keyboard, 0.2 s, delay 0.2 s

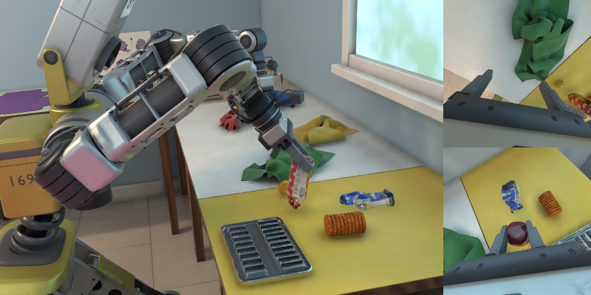R 159 399 944, 61 78 -9, -14 0 -99, 37. L 63 369 1201, -2 100 -4, 56 -2 -83, 99. Base. Camera 514, -3 35 94, 100 7 0

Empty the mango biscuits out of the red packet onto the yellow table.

R> f17 i2 j10 x3 L> a31 f13 s44 i3 e9 l9
